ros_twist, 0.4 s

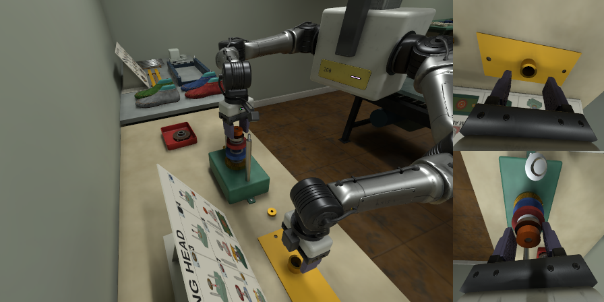R 579 -2 211, 0 0 -100, 100 6 0, 48. L 639 349 75, 0 0 -100, 19 98 0, 58. Base. Camera 907 492 572, -40 -69 -60, -85 52 -4

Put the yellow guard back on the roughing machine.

right_twist: {linear: {x: 0.001, y: 0.000, z: 0.001}, angular: {x: 0.00, y: 0.00, z: 2.21}}
right_gripper: {position: 0.048}
left_twist: {linear: {x: 0.002, y: 0.000, z: 0.000}, angular: {x: 0.00, y: 0.00, z: 0.00}}
left_gripper: {position: 0.058}
cmd_vel: {linear: {x: 0.000, y: 0.000}, angular: {z: 0.000}}
